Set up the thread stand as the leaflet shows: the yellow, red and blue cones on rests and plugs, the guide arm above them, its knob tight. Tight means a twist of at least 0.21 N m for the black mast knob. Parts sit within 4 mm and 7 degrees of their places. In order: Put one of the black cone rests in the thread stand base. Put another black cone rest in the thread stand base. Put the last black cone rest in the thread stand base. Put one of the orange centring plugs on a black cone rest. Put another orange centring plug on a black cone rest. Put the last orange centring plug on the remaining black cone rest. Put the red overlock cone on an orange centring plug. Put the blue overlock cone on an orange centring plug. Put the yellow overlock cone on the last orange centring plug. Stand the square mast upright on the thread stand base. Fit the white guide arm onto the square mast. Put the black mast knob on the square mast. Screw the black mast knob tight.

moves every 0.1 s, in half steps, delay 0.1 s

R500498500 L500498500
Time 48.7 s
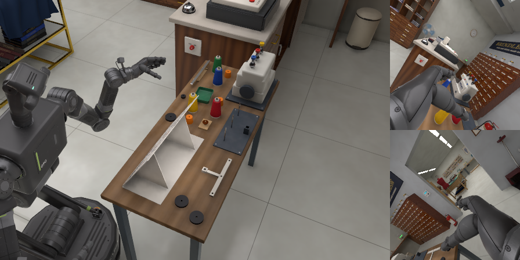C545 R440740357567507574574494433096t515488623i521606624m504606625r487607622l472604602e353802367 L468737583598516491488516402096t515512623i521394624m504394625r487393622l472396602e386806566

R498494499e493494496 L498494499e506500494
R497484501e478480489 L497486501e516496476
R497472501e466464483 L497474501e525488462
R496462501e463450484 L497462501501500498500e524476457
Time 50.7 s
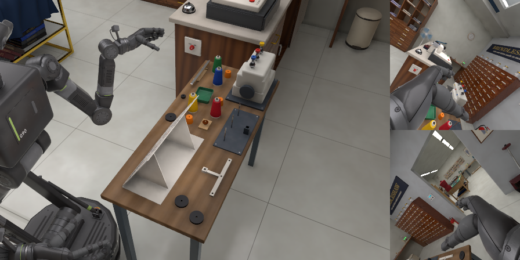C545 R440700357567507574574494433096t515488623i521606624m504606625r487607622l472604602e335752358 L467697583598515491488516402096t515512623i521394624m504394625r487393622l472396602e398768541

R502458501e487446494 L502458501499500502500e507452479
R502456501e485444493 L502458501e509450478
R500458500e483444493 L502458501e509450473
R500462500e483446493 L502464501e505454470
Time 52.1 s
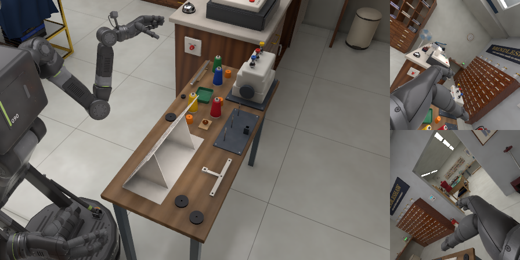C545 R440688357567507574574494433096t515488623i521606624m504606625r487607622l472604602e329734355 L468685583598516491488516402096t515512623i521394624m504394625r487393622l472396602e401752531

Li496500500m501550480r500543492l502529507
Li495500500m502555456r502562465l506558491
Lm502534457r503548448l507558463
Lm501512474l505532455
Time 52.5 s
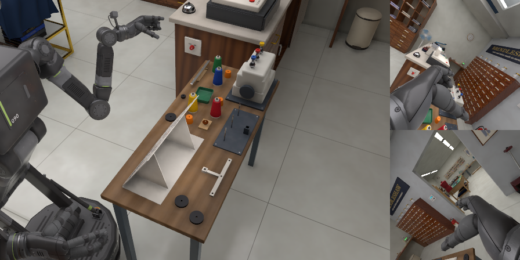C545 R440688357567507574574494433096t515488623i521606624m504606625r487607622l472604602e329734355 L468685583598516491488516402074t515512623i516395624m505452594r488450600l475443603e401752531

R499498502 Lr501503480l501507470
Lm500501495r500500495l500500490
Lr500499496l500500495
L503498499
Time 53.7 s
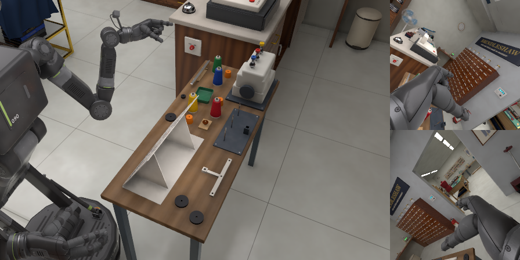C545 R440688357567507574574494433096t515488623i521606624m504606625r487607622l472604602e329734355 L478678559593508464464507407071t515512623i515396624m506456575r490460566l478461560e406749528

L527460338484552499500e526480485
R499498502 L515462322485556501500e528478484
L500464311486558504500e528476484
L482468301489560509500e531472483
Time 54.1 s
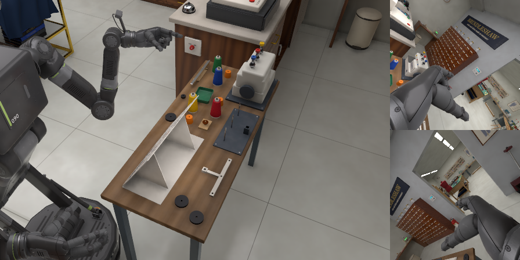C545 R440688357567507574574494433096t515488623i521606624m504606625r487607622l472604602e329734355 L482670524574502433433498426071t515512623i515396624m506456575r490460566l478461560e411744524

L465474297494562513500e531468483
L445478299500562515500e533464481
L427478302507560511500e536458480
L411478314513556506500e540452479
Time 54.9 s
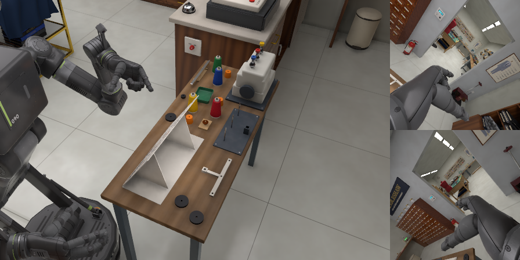C545 R440688357567507574574494433096t515488623i521606624m504606625r487607622l472604602e329733355 L451664445507518402401491491071t515512623i515396624m506456575r490460566l478461560e426726516

L384536391533538494500e533438483
L390544410535532490500e530436485
L398552425535528488500e528432486
L410558441536524486500e523432486
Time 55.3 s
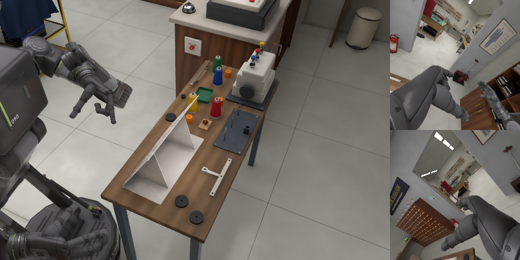C545 R440688357567507574574494433096t515488623i521606624m504606625r487607622l472604602e329734355 L428673424485541410401495514071t515512623i515396624m506456575r490460566l478461560e432714513

L426562457536520486500e522436490
L439564468533518488500e518438491
L452564478531514489500e513444492
L464562488528510490500e509450492
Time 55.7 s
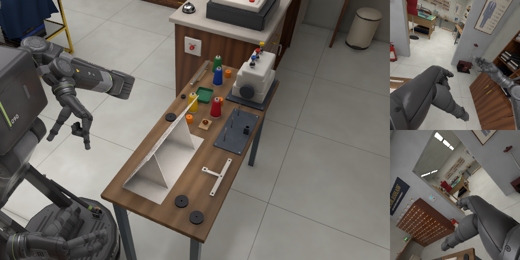C545 R440688357567507574574494433096t515488623i521606624m504606625r487607622l472604602e329734355 L413687415479562425404498526071t515512623i515396624m506456575r490460566l478461560e435701511

L472558495526506492500e508454494
L481552500522504490500e508460496
L488542505520502492500e506466496
L492532506516502495500e502474494
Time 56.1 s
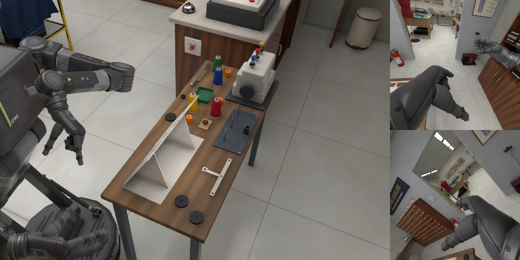C545 R440688357567507574574494433096t515488623i521606624m504606625r487607622l472604602e329734355 L408699414481576438405500530071t515512623i515396624m506456575r490460566l478461560e437693510

L494524506511502497500e503480499
L496516505507500498500
hold
hold
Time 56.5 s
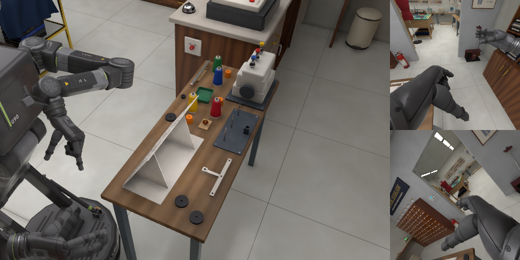C545 R440688357567507574574494433096t515488623i521606624m504606625r487607622l472604602e329734355 L407704415482581444405500530071t515512623i515396624m506456575r490460566l478461560e437691510

hold
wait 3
L498496506
hold
hold
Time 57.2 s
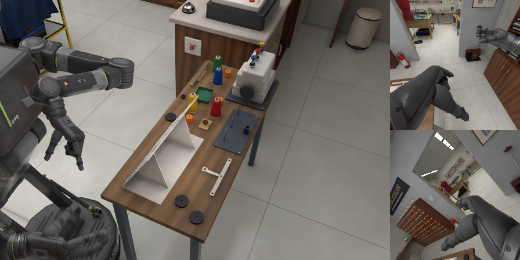C545 R440688357567507574574494433096t515488623i521606624m504606625r487607622l472604602e329734355 L407704415482581444405500530071t515512623i515396624m506456575r490460566l478461560e437691510

hold
L499530504501502498500t500497501i500503501
L497564503501502496500t500491501i500509501
L496590505501500496500t500489501i500512501e494548511
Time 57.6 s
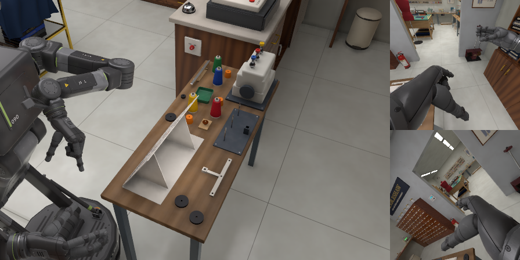C545 R440688357567507574574494433096t515488623i521606624m504606625r487607622l472604602e329734355 L407710415483581444405501531065t515509624i515401626m506456575r490460566l478461560e437694511

L496598505502500494500t500488501e493548510
L494606506502500494500t500493501i500503500m500500499r500500499l501500499e490554511
L492606506503500497500t500499500i500495499r499500500e487558508
L492598506503500497500t500499499i500500499r499500500e485554508
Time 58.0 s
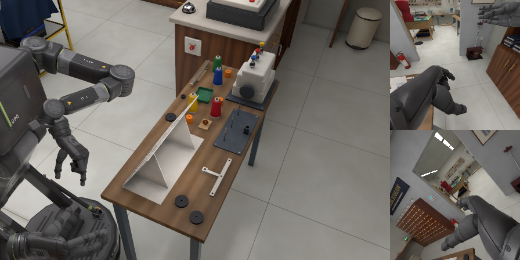C545 R440688357567507574574494433096t515488623i521606624m504606625r487607622l472604602e329734355 L406731416485583446405503531051t515498625i515408626m506456574r490460566l479461560e435705514

L494590504t500488500i500512500m500500499r500500499l500500499e484550510
L497572503t499500500i500499500m500500501r501500500l500499500e487540508
L499550504t500497500i500503500m500500501e490528505
L499526502t500505499i500496499r500500501l500500501e496514501
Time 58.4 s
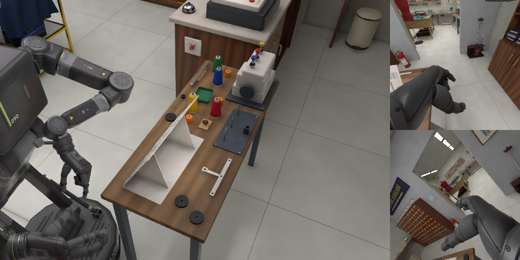C545 R440688357567507574574494433096t515488623i521606624m504606625r487607622l472604602e329734355 L406747416486583446405504531046t515494625i515410626m506456574r490460566l479461559e432713516

hold
Lt500503500
hold
hold
B500501500
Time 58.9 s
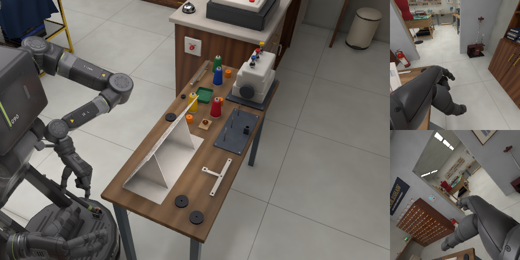C545 R440688357567507574574494433096t515488623i521606624m504606625r487607622l472604602e329734355 L406748416486583446405504531049t515497624i515410625m506456574r490460566l478461560e432714516

B501505499
L499498504 B501512498
B502519497
L501498509498500499500 B502525497
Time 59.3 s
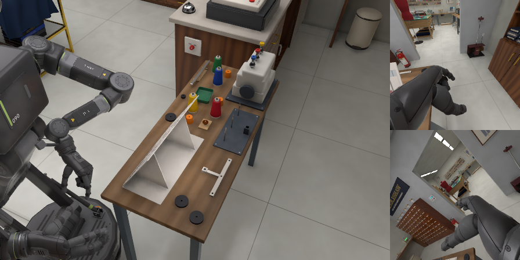C545 R441688359567507574574494433096t515488623i521606624m504606625r487607622l472604602e329734357 L406748418486583447405504531049t515497625i515410625m506456574r490460566l478461560e433714518

B503531496
B504537495
B505543494
B505548493
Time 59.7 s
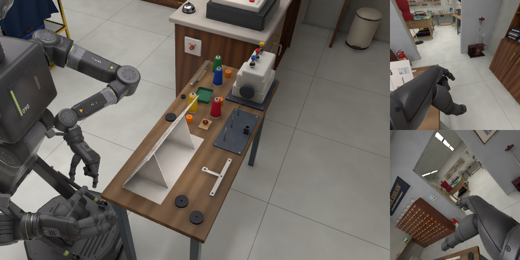C545 R445688373568507573573494432096t515488623i521606624m504606625r487607622l472604602e333734373 L411748433485583446406504533049t515497625i515410625m506456574r490460566l478461560e440714533

B505553492
B506557491
B506561491
B507565491
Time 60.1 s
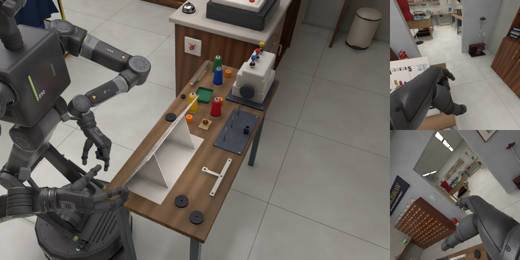C545 R450688393570507571571494430096t515488623i521606624m504606625r487607622l472604602e339734395 L418748453484583447406504535049t515497625i515410625m506456574r490460566l478461560e449714552

B507568491
B507571490
B507573489
B508575489
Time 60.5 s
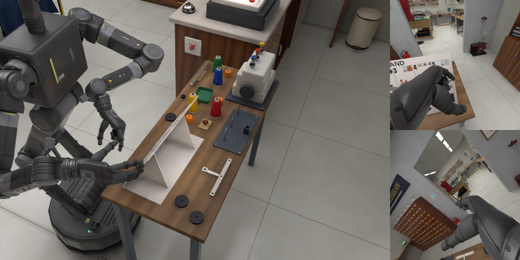C545 R458688417572507569569494428096t515488623i521606624m504606625r487607622l472604602e347734423 L428748478482583447407504538049t515497625i515410625m506456574r490460566l478461560e462714576

B508577489
B508576489
B508576489
B508576489
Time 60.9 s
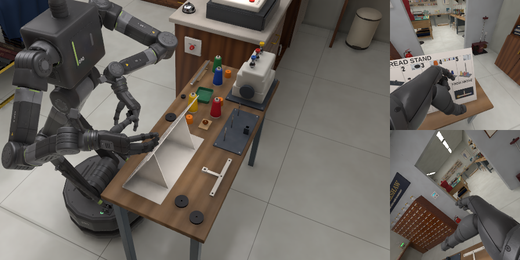C545 R468688443574507567567494426096t515488623i521606624m504606625r487607622l472604602e357734453 L440748506481583448409504541049t515497625i515410625m506456574r490460566l478461560e477714602

B508574490
B508573490
B508570490
B507567490
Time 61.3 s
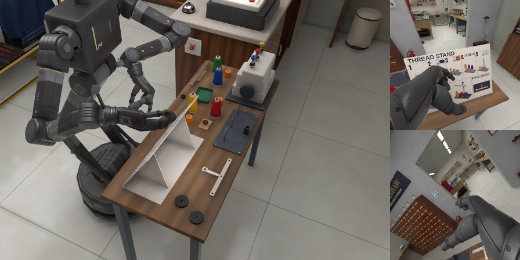C545 R477688465576507565565494424096t515488623i521606624m504606625r487607622l472604602e365734474 L450748528479583448410504543049t515497625i515410625m506456574r490460566l478461560e488714621

B506564491
B506561491
B506556492
B505552492
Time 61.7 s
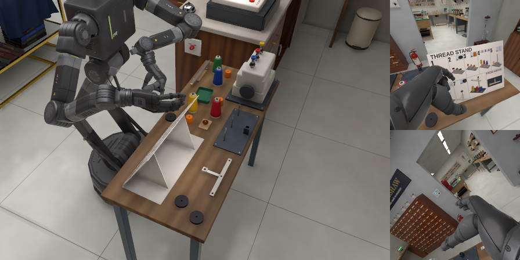C545 R486688486578507562563494423096t515488623i521606624m504606625r487607622l472604602e374734499 L461748550478583449411504546049t515497625i515410625m506456574r490460566l478461560e501714642

B505547493
B504542494
B504536495
B503530496
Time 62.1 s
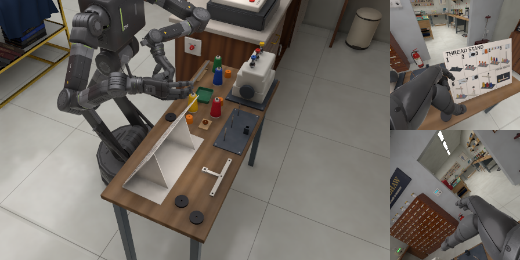C545 R493688502579507561561494421096t515488623i521606624m504606625r487607622l472604602e382734517 L469748566477583449412504547049t515497625i515410625m506456574r490460566l478461560e512714657

B502523497
B501517498
B501511498
hold
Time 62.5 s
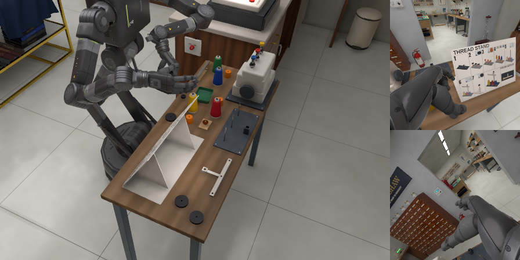C545 R496688509579507560561494421096t515488623i521606624m504606625r487607622l472604602e386734527 L473748573476583449412504548049t515497625i515410625m506456574r490460566l478461560e517714666

hold
hold
hold
hold
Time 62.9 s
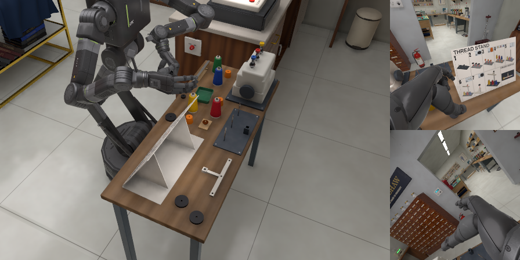C545 R496688509580507560561494421096t515488623i521606624m504606625r487607622l472604602e386734528 L473748573476583450412504548049t515497625i515410625m506456574r490460566l478461560e518714666

hold
hold
hold
hold
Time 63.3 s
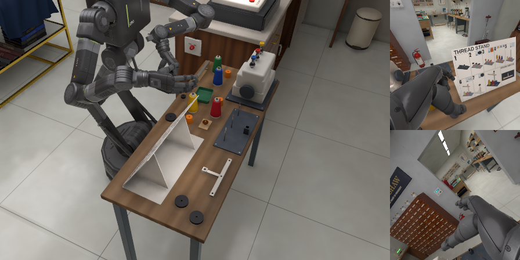C545 R496688509579507560561494421096t515488623i521606624m504606625r487607622l472604602e386734528 L473748574476583449412504548049t515497625i515410625m506456574r490460566l478461560e518714667

L501528504
L503560509
L506588513499498502500e488544525
L509600511499498504500e485544527
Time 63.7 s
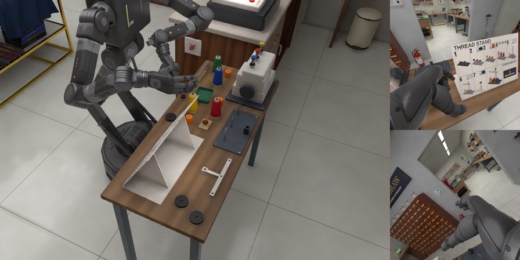C545 R496688509579507560561494421096t515488623i521606624m504606625r487607622l472604602e386734528 L474758574476583449412504548049t515497625i515410625m506456574r490460566l478461560e516720670

L513606511499498504500e482546530
L514606509499500504500e478546529
L515602507499500504500e479544527
L515596507498498506500e478540522
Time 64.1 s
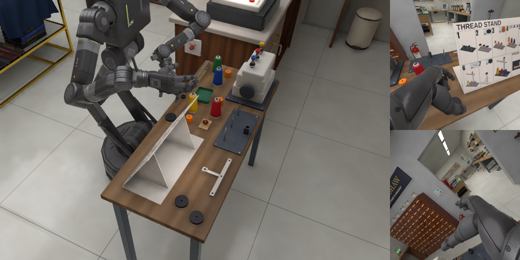C545 R496688509579507560561494421096t515488623i521606624m504606625r487607622l472604602e386734528 L476777576474582449412502547049t515497625i515410625m506456574r490460566l478461560e514727675

L510576507e480532517
L506554508499500504500e486522510
L503528505499500502500e492512506
hold
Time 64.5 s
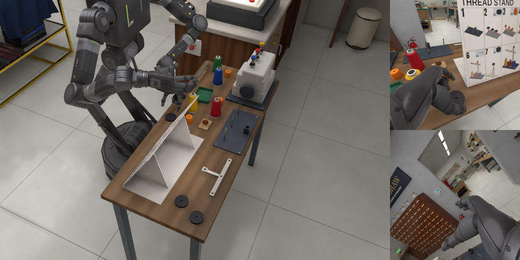C545 R496688509579507560561494421096t515488623i521606624m504606625r487607622l472604602e386734528 L478792577472581448412500547049t515497625i515410625m506456574r490460566l478461560e510733678

hold
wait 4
L502496501
hold
hold
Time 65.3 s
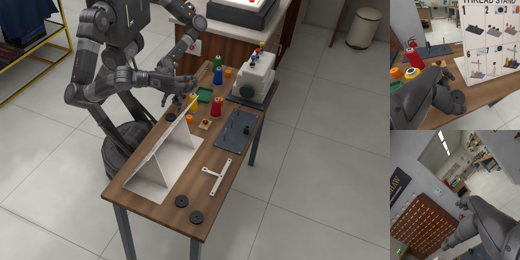C545 R496688509579507560561494421096t515488623i521606624m504606625r487607622l472604602e386734528 L478792576472581448412500547049t515497625i515410625m506456574r490460566l478461560e509734678

hold
L499522502
L499544502498500499500
L499552502e480524498
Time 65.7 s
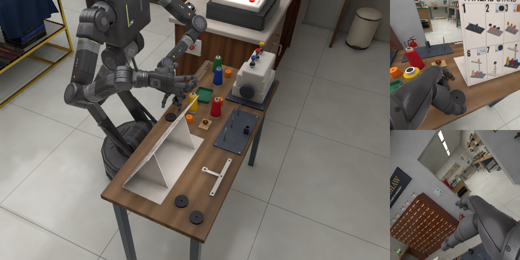C545 R496688509579507560561494421096t515488623i521606624m504606625r487607622l472604602e386734528 L478797576472581448412500547049t515497625i515410625m506456574r490460566l478461560e507736679

L499546502e483518494
L499538502
L499532504
L499516502
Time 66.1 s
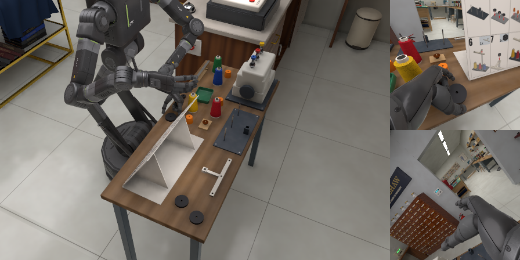C545 R496688509579507560561494421096t515488623i521606624m504606625r487607622l472604602e386734528 L478805576472581448412500547049t515497625i515410625m506456574r490460566l478461560e504739678

L499506502
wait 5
L501500503
L501502503t499499500
hold
L499498502
hold
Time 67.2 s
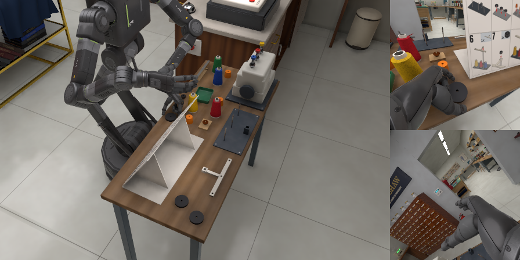C545 R496688509579507560561494421096t515488623i521606624m504606625r487607622l472604602e386734528 L478806576472581448412500547049t516497625i515410625m506456574r490460566l478461560e504740679

Lt498499499
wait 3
Lt500493501i500505500
Lt500492501
Li500505500
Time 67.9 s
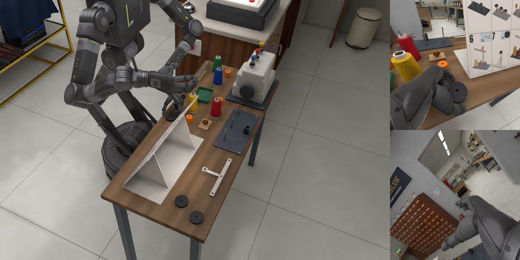C545 R496688509579507560561494421096t515488623i521606624m504606625r487607622l472604602e386734528 L478806576472581448412500547043t516493624i515413625m506456574r490460566l478461560e504740679

Li500505500
Lt499497500i500505500
Lt499497500i500505500
Li500505500
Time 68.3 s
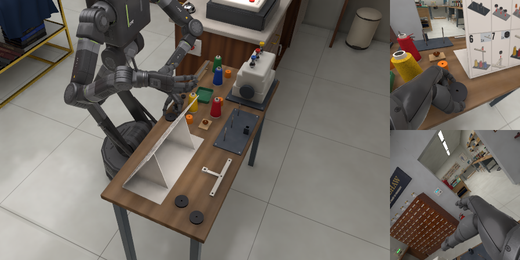C545 R496688509579507560561494421096t515488623i521606624m504606625r487607622l472604602e386734528 L478806576472581448412500547037t516490625i515419625m506456574r490460566l478461560e504740679

Lt499500500i500501500
Lt499494500i500506500m500500499r500500499l500500499
Lt500488499i501511499m500500497r500500497l501500497
Lt500485498i501514498
Lm500500497r500500497l501499497
Lt500484498i501515498m500500497r500500497l501500497
Lm500500497r500500497l501500498
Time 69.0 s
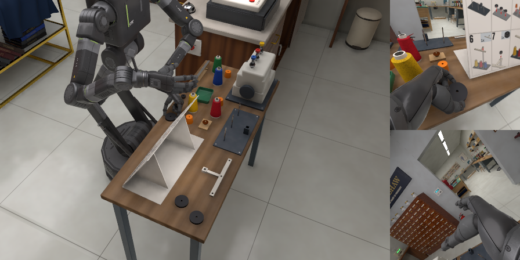C545 R496688509579507560561494421096t515488623i521606624m504606625r487607622l472604602e386734528 L478806576472581448412500547035t516488624i515421625m506456571r490460563l479460556e504740679

Lm500500497r500500497l500500498
L500494500
L502466501500498500500m500500497r500499497l500500498
L504432499501496498500
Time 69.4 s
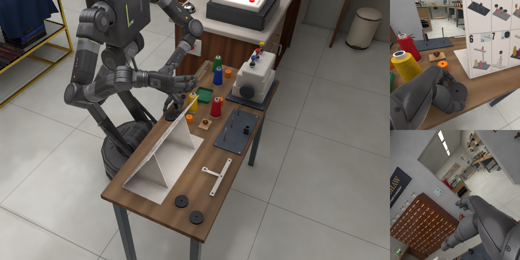C545 R496688509579507560561494421096t515488623i521606624m504606625r487607622l472604602e386734528 L478805576473581448412500547035t516488624i515421625m506456567r490460559l479460554e504739679

L521406494504494495500m500500497l500499498e533458488
L540400486504490493500e539448477
L565404481504486493500m500499498r499499499e538444479
L579420483504484493500e532450485
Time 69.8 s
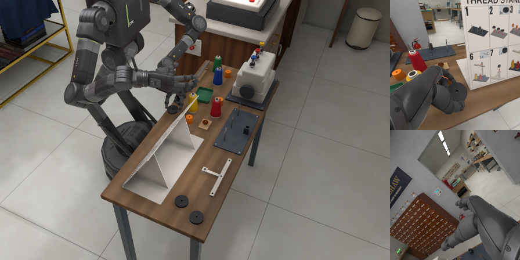C545 R496688509579507560561494421096t515488623i521606624m504606625r487607622l472604602e386734528 L484787574479583448409502541035t515488624i515421625m506456564r490459557l479459552e511730676

L596436489504482495500m500499499r500499499l500499499e530452497
L606452498502482494500e527458507
L615466510501480496500e525464519
L614478518501482496500r499498499e521472526
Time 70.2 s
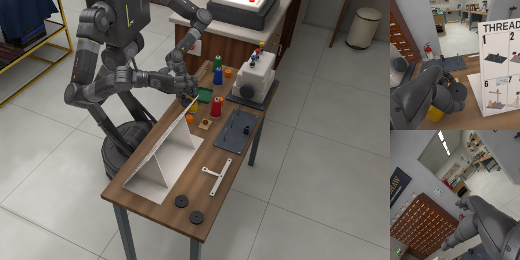C545 R496688509579507560561494421096t515488623i521606624m504606625r487607622l472604602e386734528 L501776572487584448405505531035t515488624i515421625m506455563r490459556l478459551e516723676

L614488524499482497500e516478528
L615492527496480499500e514482530
L613496526495480503500e510484526
L614496524495482503500e510484522
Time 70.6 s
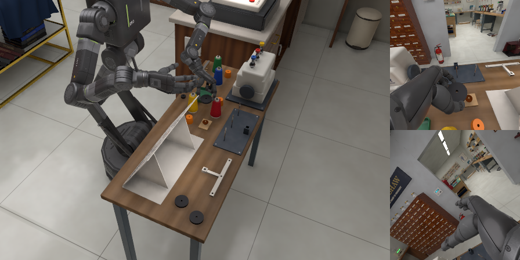C545 R496688509579507560561494421096t515488623i521606624m504606625r487607622l472604602e386734528 L525774576495584446402506518035t515488624i515421625m506455563r490457556l478458551e520718682

L617492521495482503500e510480514
L618492519494484504500
L611496513496486507500
L604504510496486505500
